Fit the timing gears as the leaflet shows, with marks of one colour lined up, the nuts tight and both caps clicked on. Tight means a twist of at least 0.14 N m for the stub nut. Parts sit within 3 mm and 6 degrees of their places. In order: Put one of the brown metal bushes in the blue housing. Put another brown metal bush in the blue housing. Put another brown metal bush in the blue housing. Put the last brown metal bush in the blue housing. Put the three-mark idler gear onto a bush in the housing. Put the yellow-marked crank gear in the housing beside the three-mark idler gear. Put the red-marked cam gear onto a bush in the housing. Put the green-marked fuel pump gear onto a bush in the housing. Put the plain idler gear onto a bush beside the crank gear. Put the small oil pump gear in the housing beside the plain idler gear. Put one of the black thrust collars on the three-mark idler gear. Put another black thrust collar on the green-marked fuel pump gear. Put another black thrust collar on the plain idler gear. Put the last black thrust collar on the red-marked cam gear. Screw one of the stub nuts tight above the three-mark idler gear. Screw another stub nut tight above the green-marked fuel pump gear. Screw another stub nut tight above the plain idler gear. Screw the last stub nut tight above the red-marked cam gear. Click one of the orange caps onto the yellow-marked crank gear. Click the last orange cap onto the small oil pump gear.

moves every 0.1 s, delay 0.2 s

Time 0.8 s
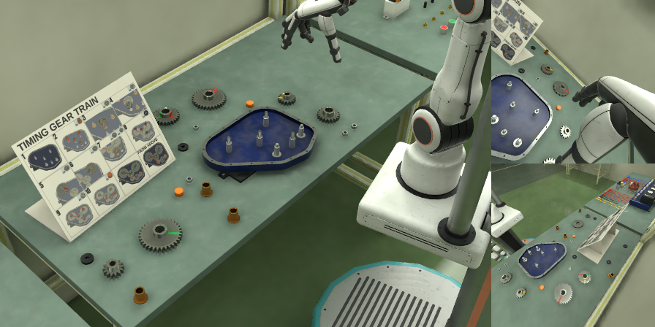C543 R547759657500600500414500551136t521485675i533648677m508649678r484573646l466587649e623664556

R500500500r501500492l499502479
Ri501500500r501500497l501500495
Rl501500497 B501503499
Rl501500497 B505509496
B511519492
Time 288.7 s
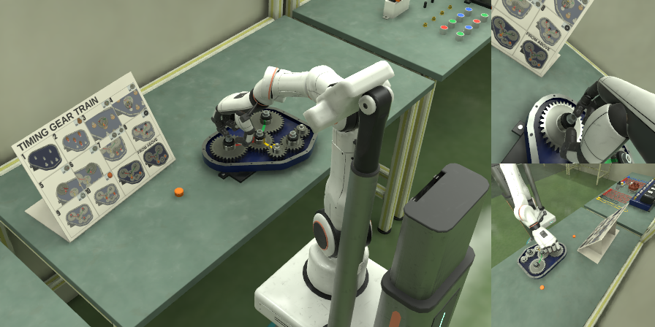C543 R491817622499600502424498565011t525546655i524595659m509561605r486557593l470555584e556706519

R478500484i500500499
R499502477t505509499i500501501
R521502483t506511498
R531500499t501503500
R523499515t500499500
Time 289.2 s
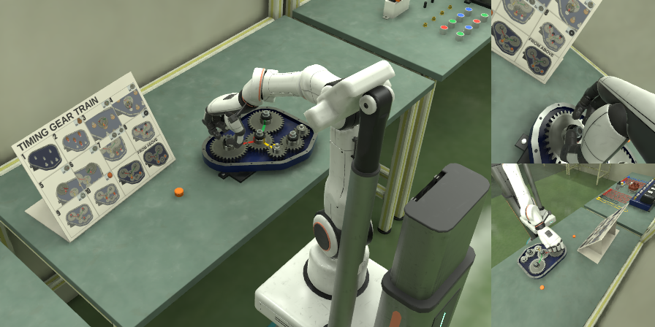C543 R485818620500600501424499565010t524544655i525589656m509561605r486557593l470555584e554707521

R502502523i500492497
R479501517t499499500i500491497m500500501
R470499500i500497499
R474499486i500499500
R483499487t505509498i500501500
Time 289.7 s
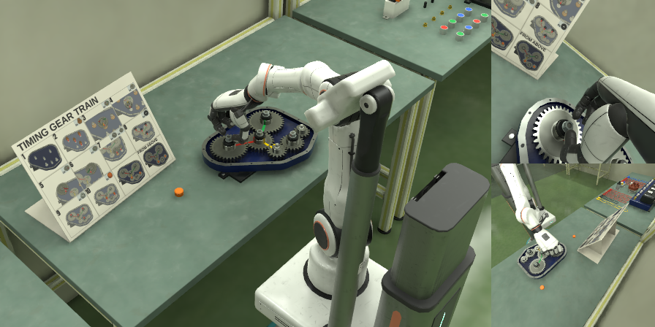C543 R487818627500600500424499565012t524542655i525589657m509561605r486557593l470555584e553707524

Rt504511497
R499499500t502504499
Rt500499500
R504500498
R518500491
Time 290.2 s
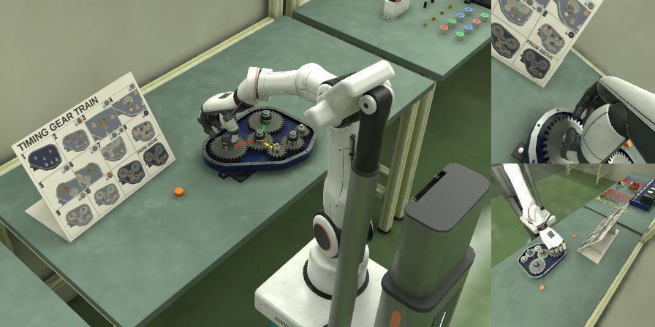C543 R480818623500600501424499565008t525546654i525589657m509561606r486557593l470555584e553707523

R530499487
R532499499
R522500514
R501502522i500492498
R479501517i501491497
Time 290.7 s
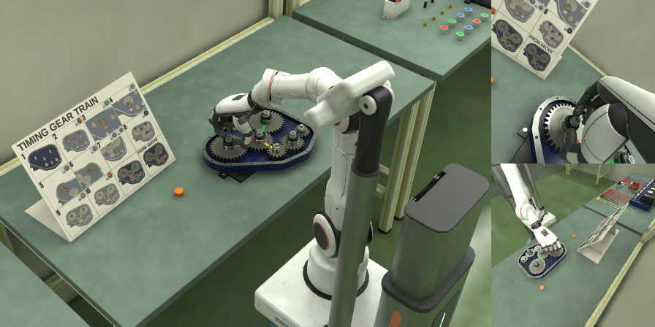C543 R489817620499600502424498565013t525544654i525596658m509561606r486557593l470555584e556706517

R470500500
R477499484i500499500
R499501477t506507499i500501500
R521501483t505510499
R530500499t501503500
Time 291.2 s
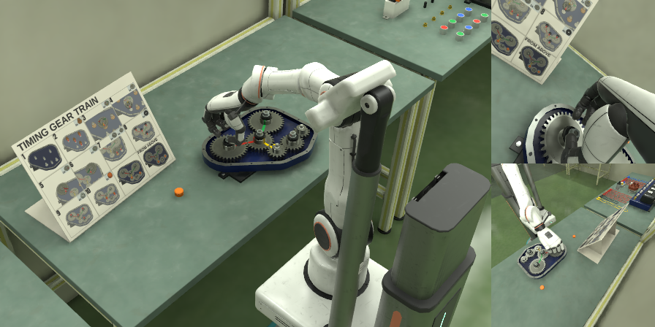C543 R482818622500600501424499565013t523540655i525588656m509561606r486557593l470555584e553707523

R522499515t499500500
R502501524i500493498
R480501517i500491498
R470500500i500497499
R476499485i500499500
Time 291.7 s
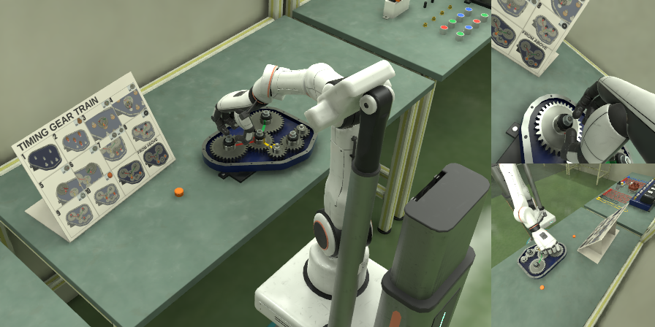C543 R489818626499600501424499565009t524545654i525590656m509561606r486557593l470555584e555707521

R493500482t506507499i500501500
R509501489t507511498
R515500500t503504499
R512499508t500500501
R506500507t499498500
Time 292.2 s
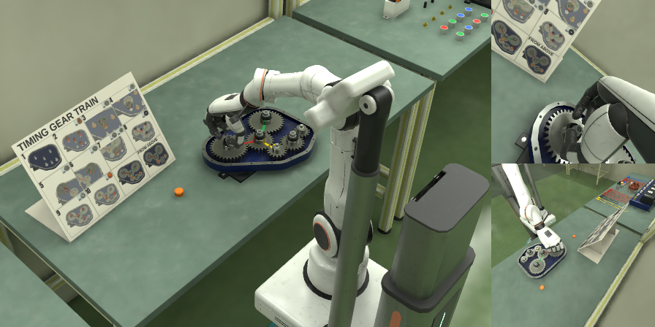C543 R485818621500600501424499565008t525546654i525589656m509561606r486557593l470555584e555707520

hold
Rt499499500
hold
R499499499
R496499494
R496499489
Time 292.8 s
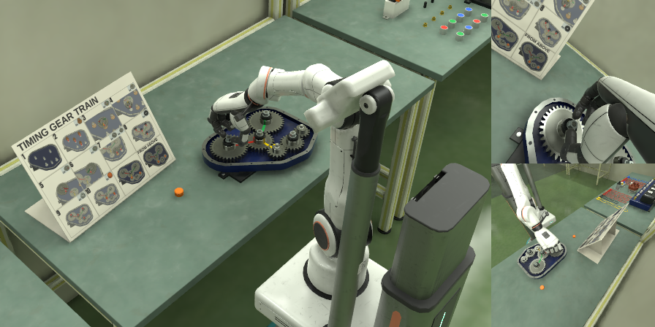C543 R487818623499600501424499565010t525544654i525589656m509561606r486557593l470555584e555707521

R502500487
R510500492
R519500505
R519499517
R503501524i499493499
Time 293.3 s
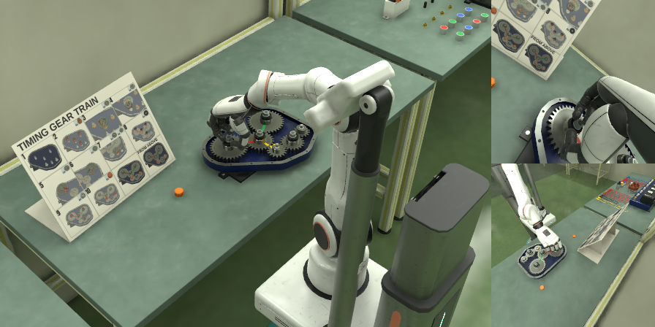C543 R487818619500600501424499566010t524544655i525589656m509561606r486557593l470555584e556706517

R480502517i500491498
R470500500i500497499
R476499485i500499500
R493500482t506507499
R510501490t506511498
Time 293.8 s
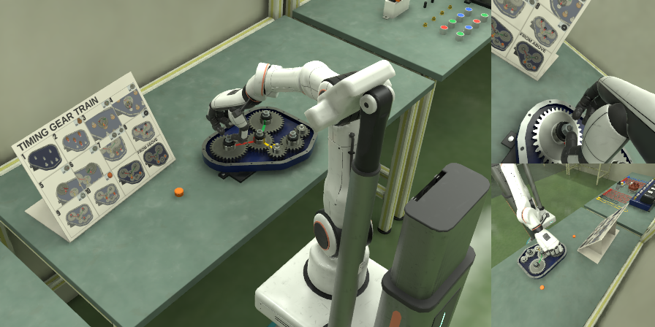C543 R486818627500600500424500565014t522540655i525589657m509561605r486557593l470555584e553707524

R516500500t502504499
R512499508t500501500
Rt499499500
R501500502i500500499
hold
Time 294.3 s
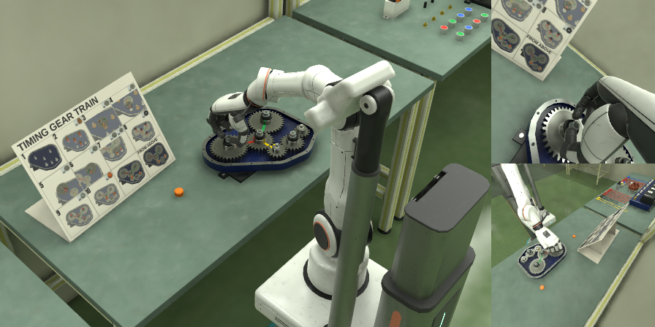C543 R487818623499600501424499566008t525546654i525589657m509561605r486557593l470555584e555707520

hold
R501500499500507500500t500503500i501497500
R501500499500514500500t500505500i501496500
R501499499500516500500i500495500
R501499499500515500500t500503500i500495500
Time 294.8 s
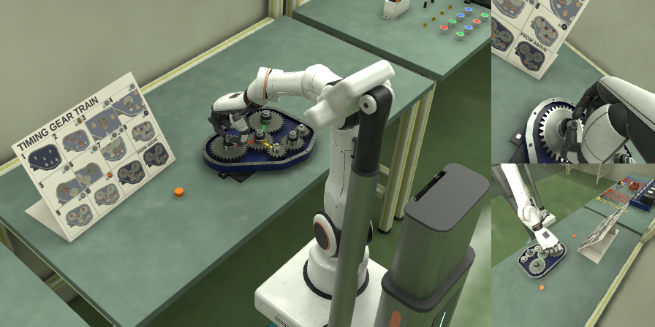C543 R487818623499600501427499569008t525545654i525589656m509561606r486557593l470555584e555707520

R501499499501514500500t500497500i500495500
R500499499501512499500t500503498i501495498m500501499r500500499l500500499
Rt501512494i502488493m500500496r500501496l500501497
R501500499500504500500t502520490i504481488m500499495r500500496l501500496
R501500498500508500500m500500495r500500496l501501496
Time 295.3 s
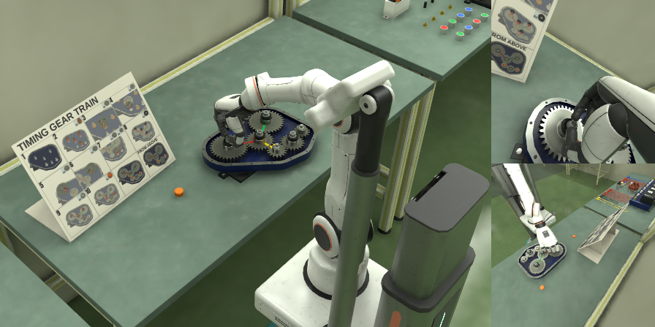C543 R487818623499600501449499586002t525549654i526584657m509562605r486557593l470555584e556706517

R501500498500512500500t503520491i504480489m500500495r500500496l501501496
R501501498500515500500m500500496r500500496
R500501498500518499500m500500496r500501496l500501497
R500501498500519499500i502479488m500500496r500501496l500501497
R500501499500519499500m500500496r499501496l500501497
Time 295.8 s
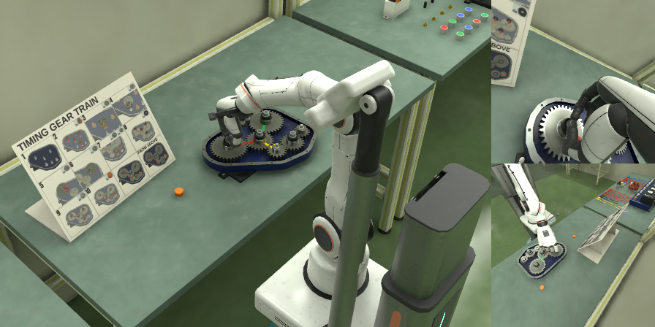C543 R487818623498600501468499595000t524551654i528584657m509561597r486557586l470557578e556706516

R500501499500522499500m500500496r499501496l500501497
R499501499500530500500
R499501499500537500500m500501497r500502498l500501498
R498501499499543499500
R498501499499546499500t504519490m500502498r500502499
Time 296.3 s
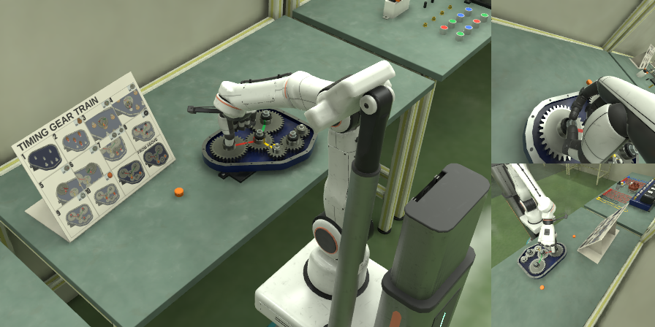C543 R487818622498600501515499599000t524552654i531583657m509562591r486558581l469559573e552707519

R498501500499546499500
R498501500499546499500
R498501500499547500500
R498501501498547500500
R498501501498547500500
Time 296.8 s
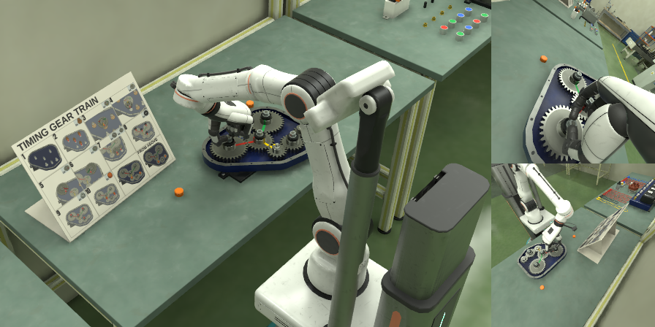C543 R487818622499600503585500552000t525551654i531583657m509564589r486560580l469559572e535712533

R499501501498546500500
R499501502498540500500
R499501501499532501500t506520489r499501499
R500501501499523501500
R500501500499517501500
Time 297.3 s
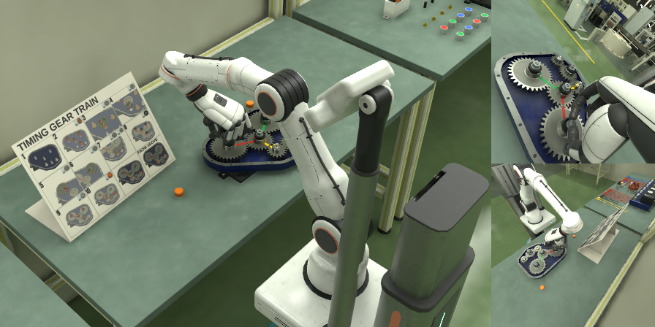C543 R486818622501600502596500473000t522552654i531583657m509564589r486560580l469559572e521725551

R500501500499510501500
Rt510520489
hold
hold
Rt506511495i498487493
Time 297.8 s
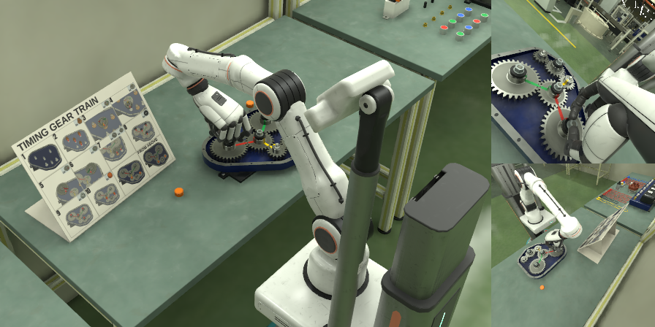C543 R486818622501600501589500454001t521552654i531583657m509564589r485561579l469559572e520728556

Rt500501500i499499500
Rt499499500i500501500
Rt500498500i501501500
Rt500497500i501502500
Ri501503500
R501500499t501492500i499509500m500499506r500498505l501498504
Rt501487503i494516500m500499508l500498504
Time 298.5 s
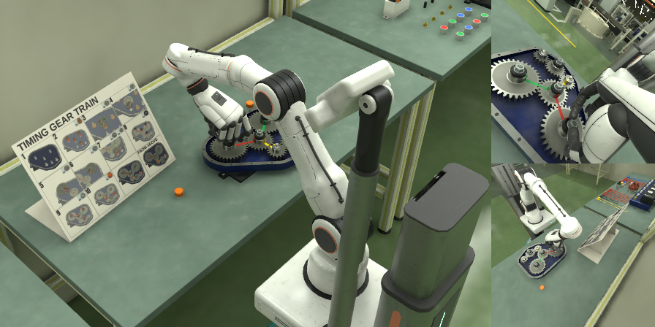C543 R486819622500600501588500453003t521550654i531584657m509564589r485561579l469559572e520729556

Rt502487501i495513500m500501510r500498510l501497508
Ri495506499m500500509r500499507l500499505
Ri497500499m500499507r500500505l501500504
Rm500498505r500500503l501500502
Rm500499503r500500503l501500502
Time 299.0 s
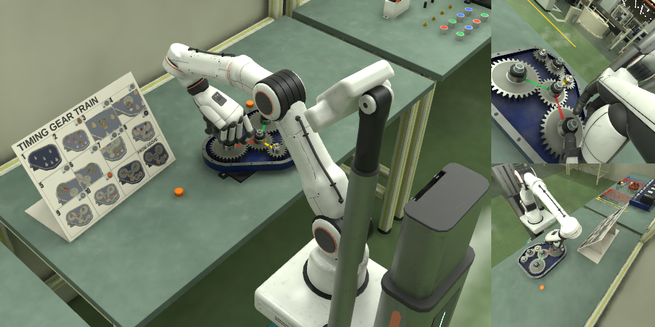C543 R486819622500600501588500453026t523535655i526600657m509563600r486558589l469556580e520728556

Rl500500502
R501496499r500499502l500500502
R500489499500499500500
R494481492500495500500l501499501
R482475477500487500500l501499501
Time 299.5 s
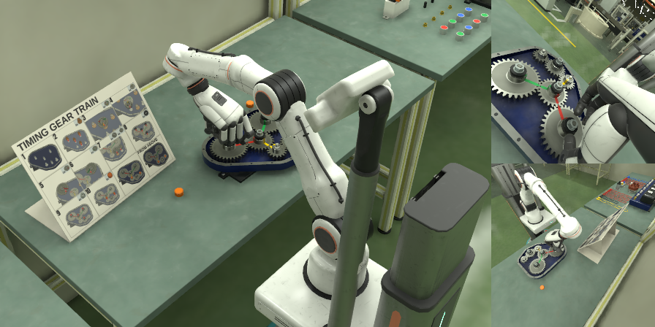C543 R486819622500600501588500453025t523534655i524599656m509561605r486558593l469556583e520728556

R470477463500480500500
R462489454500478500500
R460504451500478499500
R460513451500478500500
R463519454500478500500
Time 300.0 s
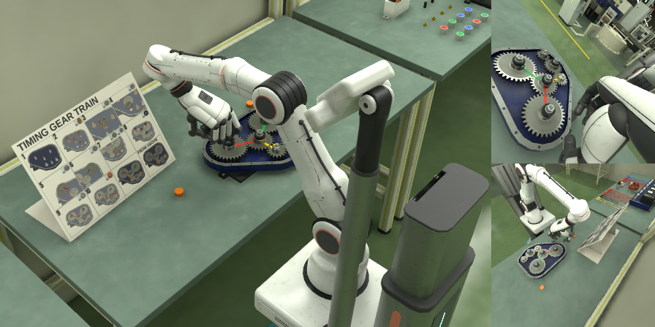C543 R474808608499600501598501478025t523534655i524599656m509561605r486557594l470555585e519723545

R465526456500478501500
R471531464499481501500
R482530477499485501500
R492524490499490501500
R498515496499494502500
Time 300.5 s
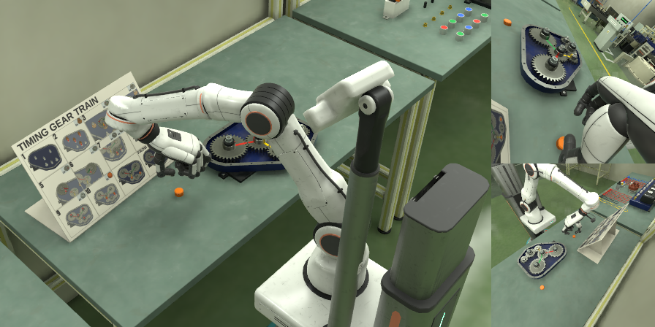C543 R454821583501600501598499519025t523534655i524599656m509561605r486557594l470555585e511723532

R501507499
R502501500500499501500
hold
hold
hold
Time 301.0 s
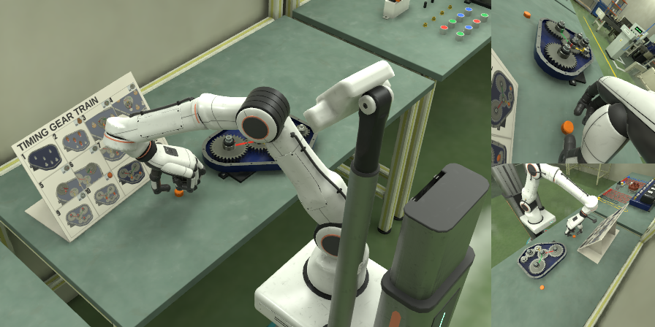C543 R451829580500600501595500530025t523534655i524599656m509561605r486557594l470555585e510723531

hold
hold
R502499501
hold
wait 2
R502505499t501506500i500496501
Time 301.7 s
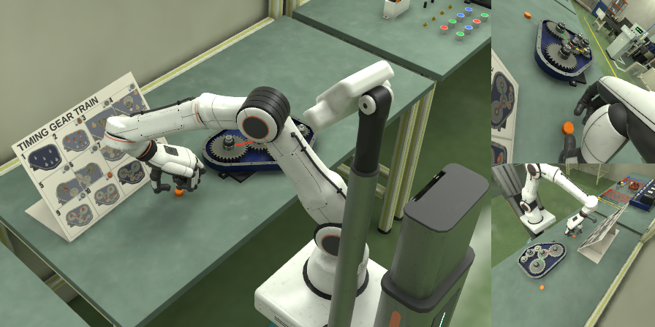C543 R451829581500600501595500530025t523534655i524599656m509561605r486557594l470555585e510723531

R502511498
R502513499499500500500i500495500
R502510499t500502500i500494500
R502505500i501495500
Rt500502500i501495500
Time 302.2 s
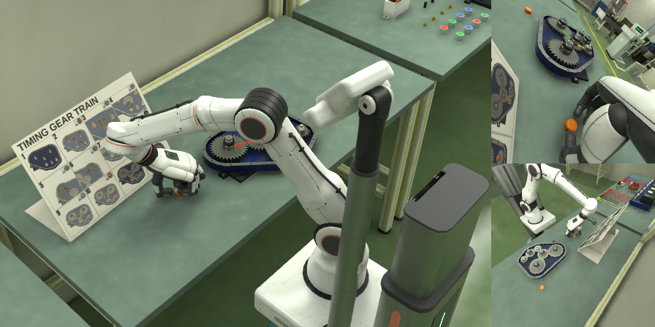C543 R451834580500600500595500530017t524539655i524595657m509561605r486557594l470555585e509724531

R501499500t500502500i501494500
Rt500503500
Rt500503500i500495500
Rt500499499i500499499
Rt501504498i501494497m500500498r500500498l500501499
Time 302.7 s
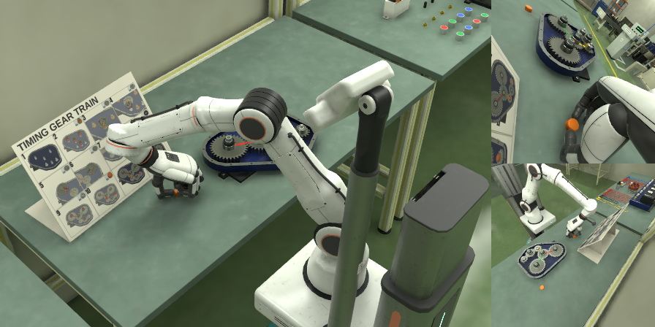C543 R451835580500600500595500530010t524542655i525587657m509561605r486557594l470555585e508724531

Rt501510496i502489495m500500496r500500496l501500496
Rt501515494i502486493m500500495r500500496l501501496
R501496500m500500495r500500496l501501496
R502491501t502515495i503486494m500500495r500500496l501501496
R506480503500502500500t502515495m500500496r500501496
R512469506500504500500m500500496r500501496l500501497
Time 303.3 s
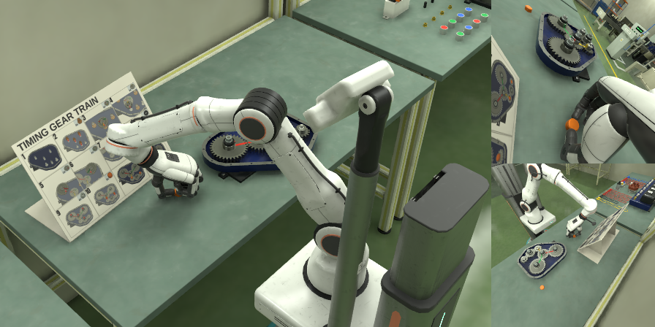C543 R452835580500600500595500530008t524543654i525584656m509561601r486557590l470556581e509724531

R525464512500505500500m500500496r500501496l500501497
R538466519500506500500m500500496r500501496l500501497
R547472523500507500500m500501496r500501496l500501497
R551477525500507499500
R552482526500506499500m500502498r499502498l500501498
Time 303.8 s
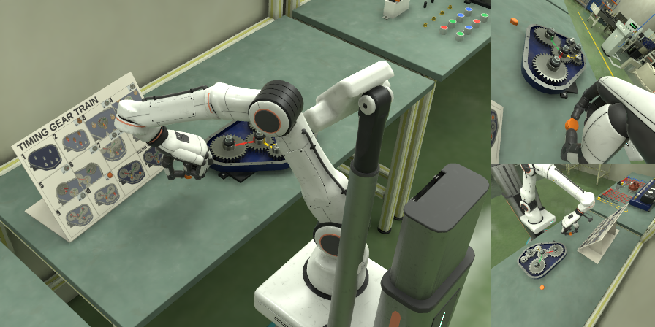C543 R461819586499600500597501523008t524544654i526584657m509562593r486558583l470558575e519718531

R552486526500506499500
R553489526501507498500
R554492527501507498500t503515494m500501499r500502499
R554495527500507498500
R554498527500507498500
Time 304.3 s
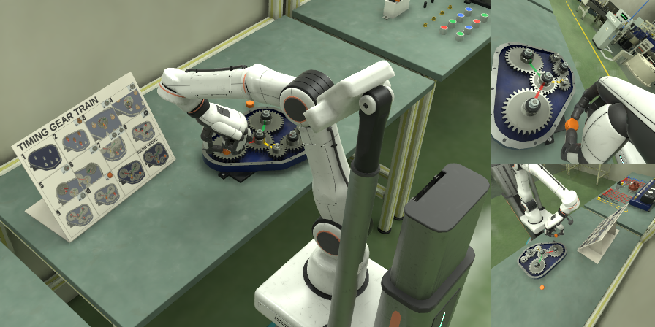C543 R489809600498600500599502511009t524544654i526584657m509564590r486560580l469559572e535711530

R552504526501506498500
R548508524501506499500
R536513517501505499500
R521515510501503498500
R510513505501502498500
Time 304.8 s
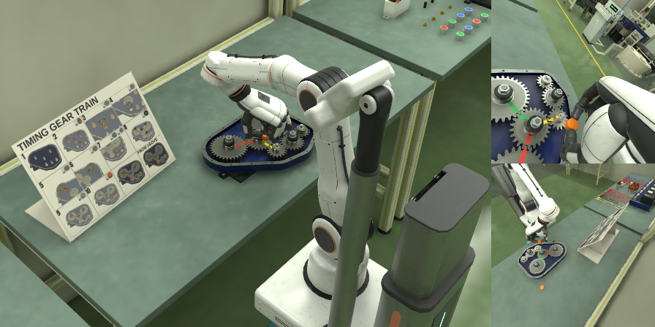C543 R517810615498600500600502499009t525544654i526584657m509564589r486561579l469559572e544710532

R504508502
R502503500
R501501499
hold
hold
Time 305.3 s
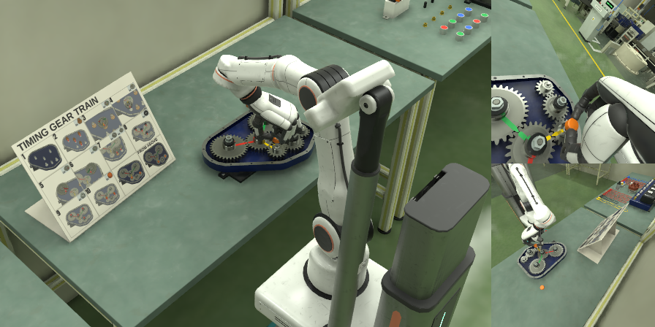C543 R523815618500600501600500496009t525544654i526584657m509565589r486561579l469559572e544710534

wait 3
R500500499
hold
hold
R500499500
hold
R500501499499500499500
R501503498499500498500
R501505499499500498500
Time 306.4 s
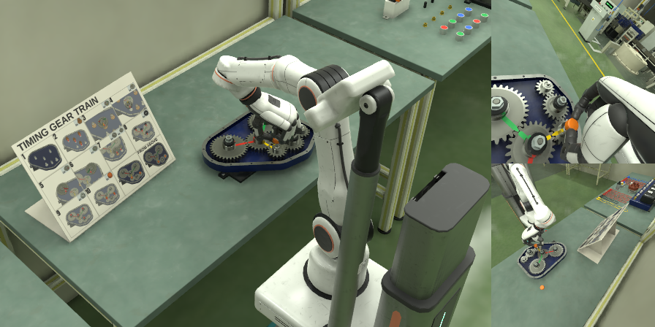C543 R523816618500600501600500496009t525544654i526584657m509565589r486561579l469559572e543710534

R501504499
R501503500
R501503499
R501504499
R501505499
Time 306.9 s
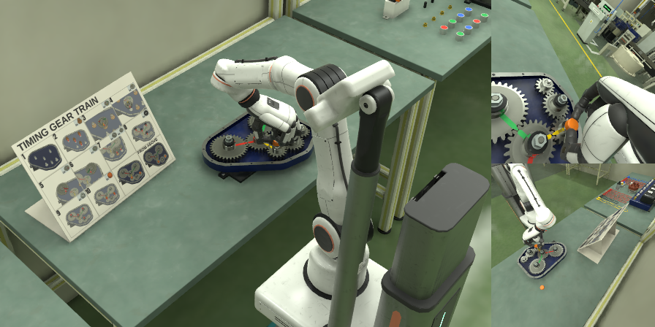C543 R523818617502600499600498496009t525544654i526584657m509565589r486561579l469559572e542711536

R500505500
R500505500
R500506500
R501507499
R501508499
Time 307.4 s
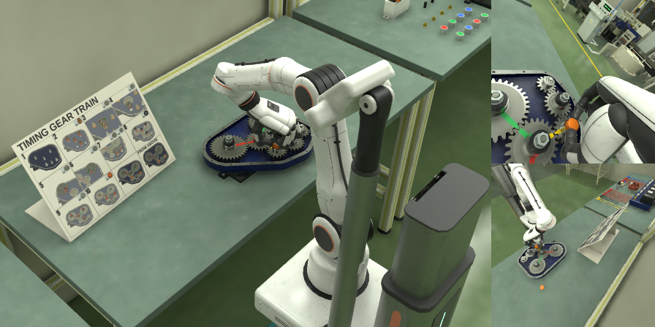C543 R523820617502600499600498496009t525544654i526584657m509565589r486561579l469559572e541711537

hold
R500505500
R500502500
R500499500
R500497500
R500496500
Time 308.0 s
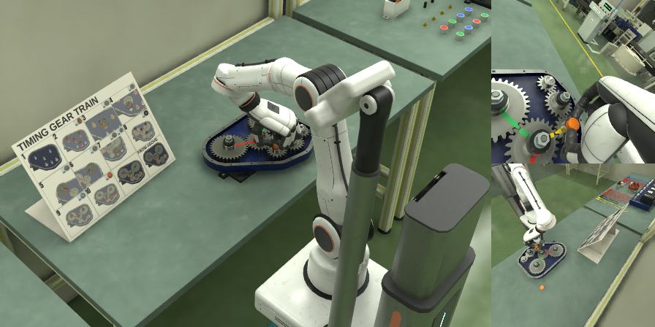C543 R523821617502600500600498496009t524544653i526584656m509565589r486561579l469559572e541711537

hold
hold
Rt503511496i501489494
Rt501504499i500496498
Rt500499500i500501500
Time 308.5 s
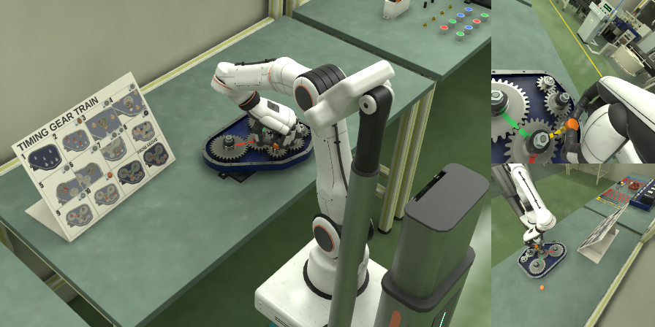C543 R523820617502600499600498496009t524544654i526585657m509565589r486561579l469559572e542711537

Rt500499500
Rt500498499i500501499
R501499499t500498499i500501499
Rt500494499i500507499m500499503r500499502l500499502
Rt499490500i498514499m500499508
Rt499492501i498511500m500499508r500497508l501497507
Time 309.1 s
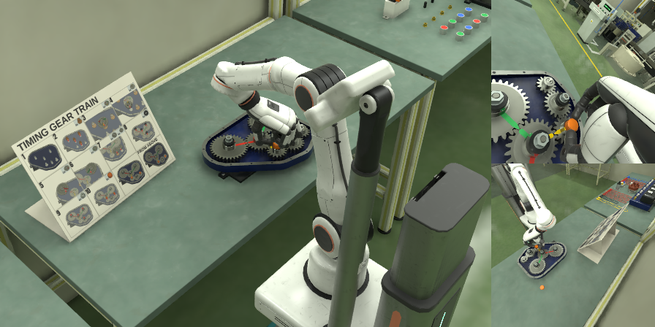C543 R523820617502600499600498496013t524542654i526587657m509565589r486561579l469559572e542711537

Rt499497501m500500509r500498506l501498505
Ri499500500m500499508r500496506l502497505
Rt500501500m500499507r500498505l501499506
R500498500
R500493500r500500503l500501504
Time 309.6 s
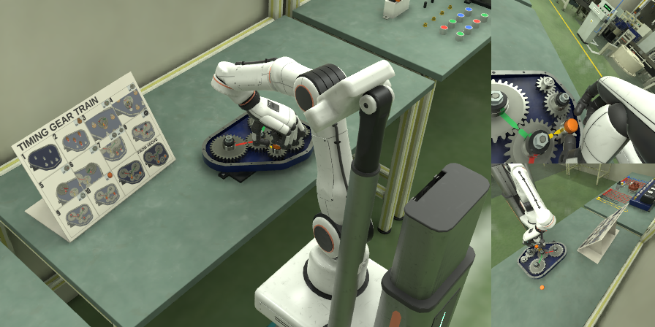C543 R523820617502600499600498496027t523533655i524600657m509563601r486557587l469556579e542711537

R500487502500499500500m500500501r500501502
R496479515500493500500r500501502
R491474532500487500500
R488481545500484500500
R486493552500482501500
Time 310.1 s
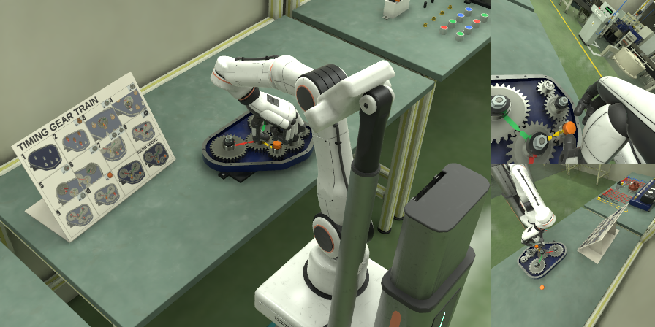C543 R523816618502600499600498498026t523534655i523599656m509562605r486556592l470556584e542711536

R485500556501482501500
R485503556502482501500
R485507555502482501500
R485510556502482502500
R485514555502482502500
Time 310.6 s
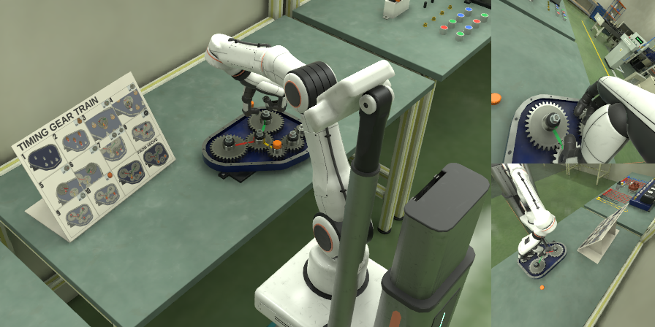C543 R514810648502600499595498532026t523534655i523599656m509562605r486557593l470556585e536717548

R486516553502482502500
R487521550503482502500
R488525544503484502500
R492525529502488502500
R496521516502491502500
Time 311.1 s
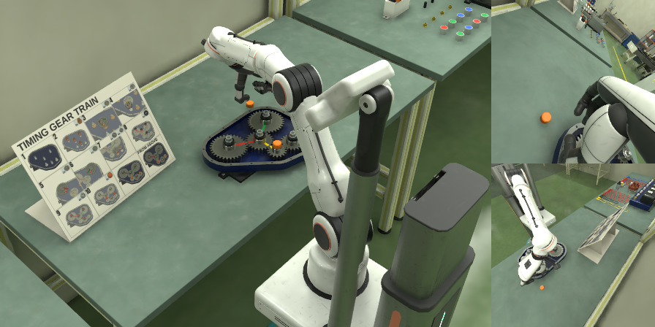C543 R507817675501600499580500560026t523534655i523599656m509562605r486557593l470556585e530729565

R498514506503494502500
R499508501502497501500
R500504500
hold
hold
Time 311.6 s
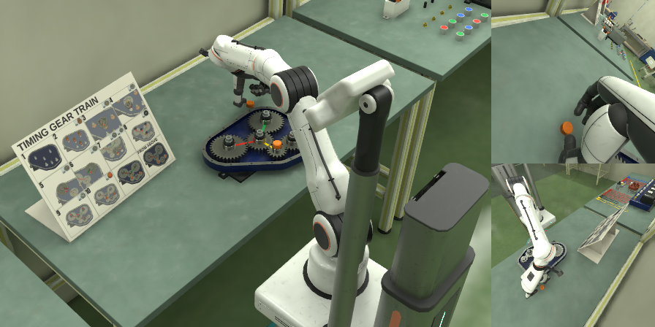C543 R503829687500600500568500574026t523534655i523599656m509562605r486557593l470556585e529734570

hold
R501504498501500500500t501504500i501497500
R501510498t501506500i501495500
R501512498501499500500
R500510499i500495500
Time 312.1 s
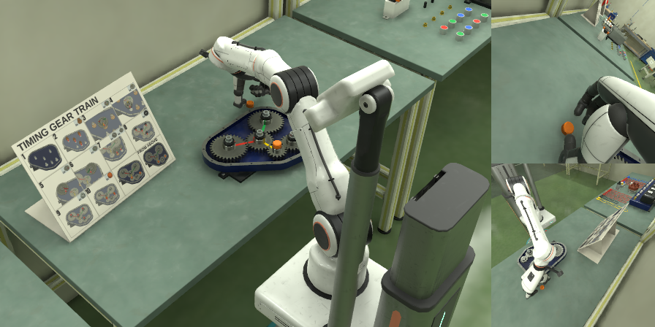C543 R503829687500600500568500574026t523534655i523599656m509562605r486557593l470556585e529734570

Rt500502500i500495500
R500501499i500495500
Rt500502500i500495500
Rt500503500i500495500
Rt500503500i500495500
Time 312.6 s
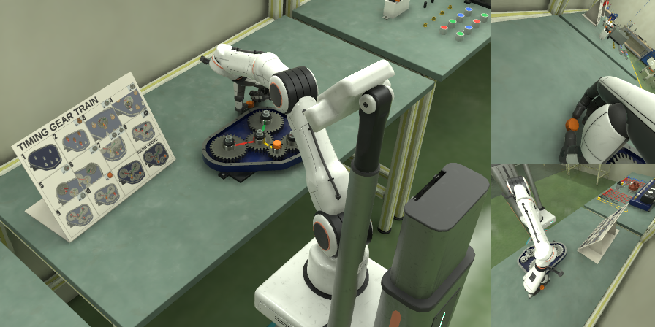C543 R503834687500600501567499574015t524540655i524592657m509562605r486557593l470556585e529735570

Rt500504500i501495500
Rt500501499i500497499
Rt501507497i501493496m500500496r500501497l500500497
Rt501512494i502488493m500499495r500500496l501500496
R501496500t502514494i503487493r500500496l501501496
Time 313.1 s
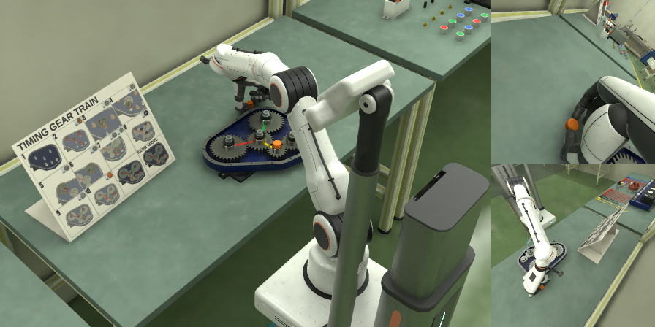C543 R503834687500600501567499574010t524543655i525586657m509562605r486557593l470556585e529735570

R501490499500501500500t502515495i503486494m500500495r500500496l501501496
R505475494500506500500m500500495r500500496
R510462487500511500500r500501496l500501497
R520458476500514500500m500500496r499501496l500501497
R529462464499516500500t502514494m500500496r499501496l500501497
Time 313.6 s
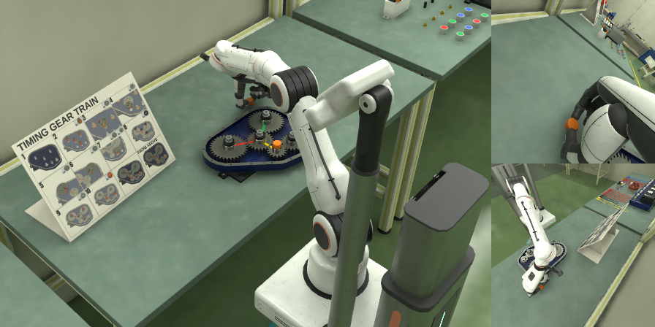C543 R504830686500600501570499572007t524545654i526585656m509562597r486557587l470557579e530733569

R536469456499517500500
R539476454499518500500m500501496r500501497l500501497
R541484452498518499500
R542489451498517499500
R541496451498517499500m500502499r499502499
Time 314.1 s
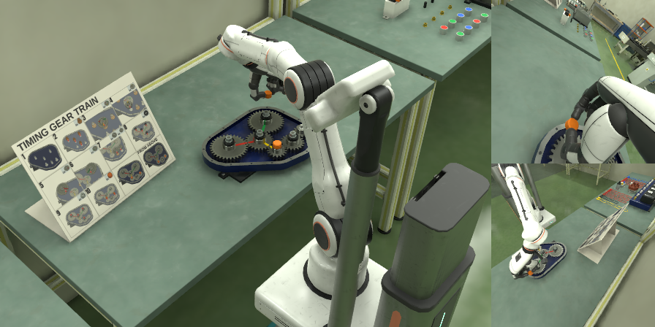C543 R518812670499600503586500551007t524545654i526585656m509561592r486558582l469558575e538720555

R539503453498517499500
R530512464498514499500
R520517476498511499500
R510515488498507499500
R504510495498504499500
